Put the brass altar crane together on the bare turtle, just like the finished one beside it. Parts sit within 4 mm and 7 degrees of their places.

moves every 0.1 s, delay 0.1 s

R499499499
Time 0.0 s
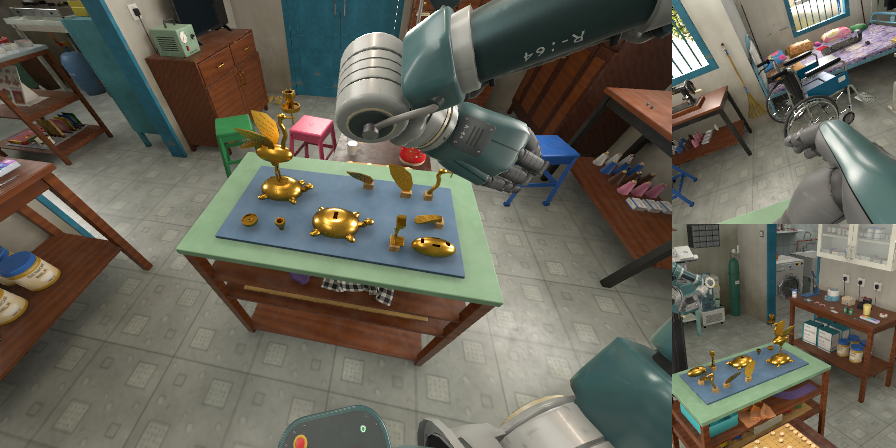C549 R554549329550557565579500439096t515488623i521606624m504606625r487607622l472604602e571487279

B504499499
B515495497
B528491494
B537488492
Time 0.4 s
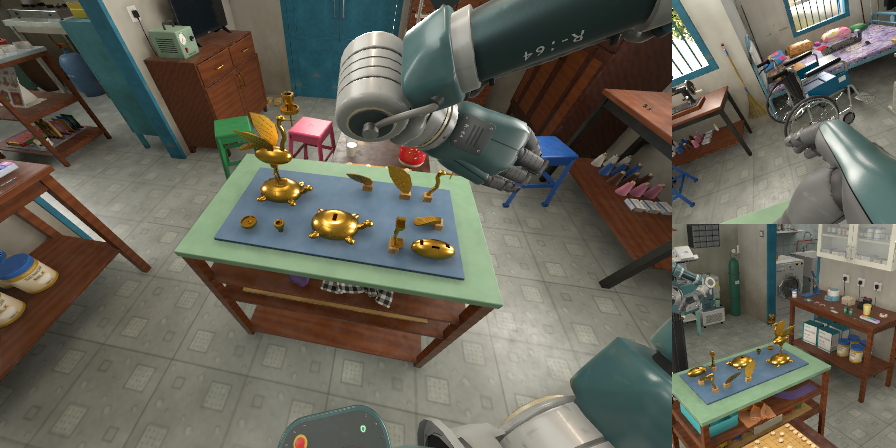C549 R554548330550557565579501439096t515488623i521606624m504606625r487607622l472604602e571487280

B538488492
B529490494
B515495497
R498497492
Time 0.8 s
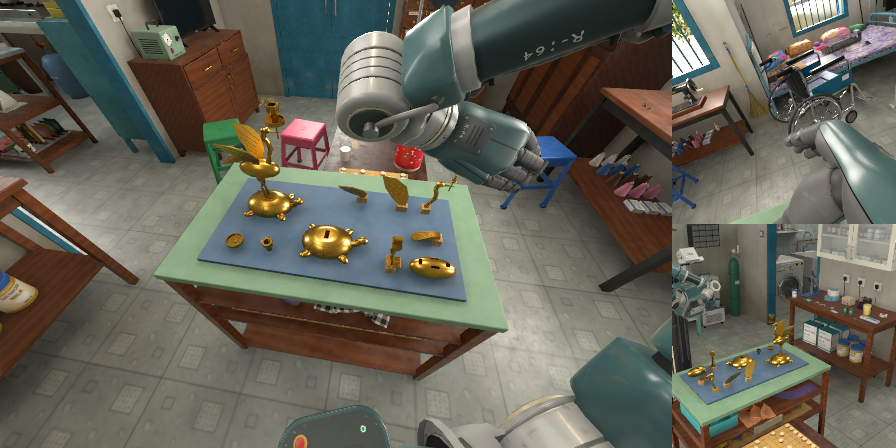C549 R554549329550558564579500438096t515488623i521606624m504606625r487607622l472604602e571487277

hold
hold
hold
hold
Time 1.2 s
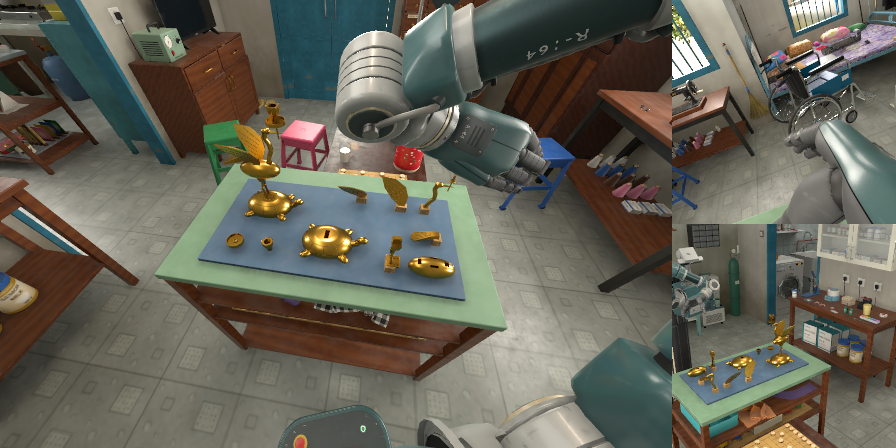C549 R554548329550557565579501439096t515488623i521606624m504606625r487607622l472604602e571487280

hold
hold
hold
hold
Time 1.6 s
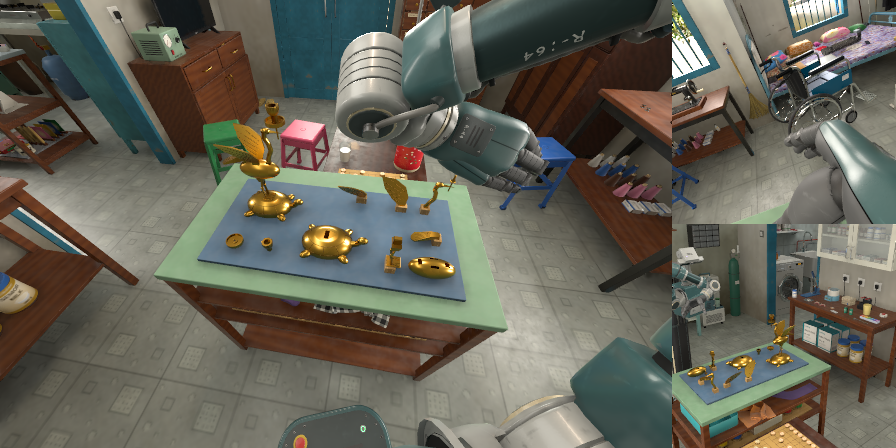C549 R554549329550558565579500439096t515488623i521606624m504606625r487607622l472604602e571487279

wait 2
Ri498500500m500487500r500495501
Ri496500500m500461491r500472499l501485506
Ri495500500m501443468r501440477l505454502
Rm502452453r502440452l507436478
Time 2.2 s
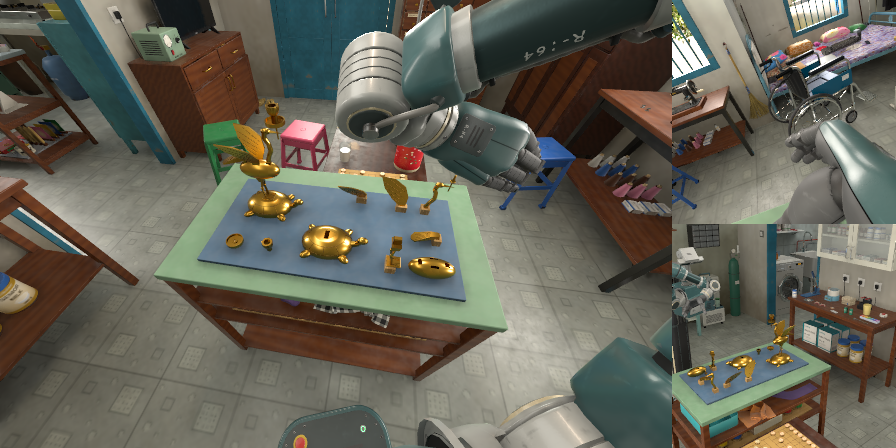C549 R554549329550558565579500439090t515488623i518605624m504580622r487590622l472597606e571487279

Ri498500500m502475459r504464447l506451454
hold
Rm501499492r500500487l501499476
Rl500501492
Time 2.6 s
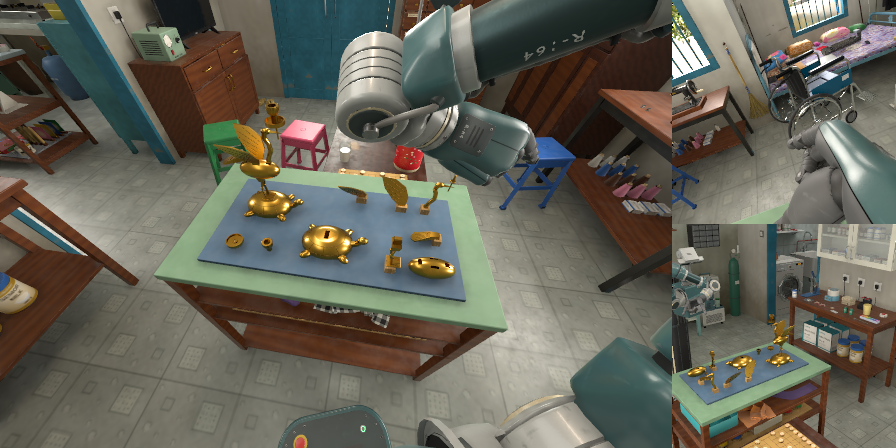C549 R554549329550558565579500439072t515488623i516605624m506544577r490540570l479537568e571487279

R499496499t500504501i499496501m500500499r500500499l500501496
R499489498t500510501i499490501e500496492
R499481498t500511501i500489501e499492486
R499475498t500513500i500487500e498489482
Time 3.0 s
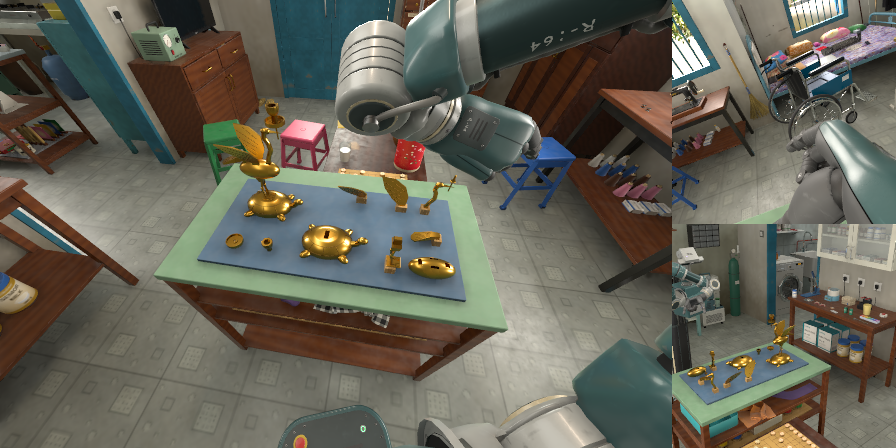C549 R554546329550558565579500439062t515494624i515598625m506544574r490540566l478539559e571486278

R499477498t500512500i500487500e498491484
R499487498t500513500i500487500e499495491
R499496499t500514500i500487500
Rt500513500i500488500
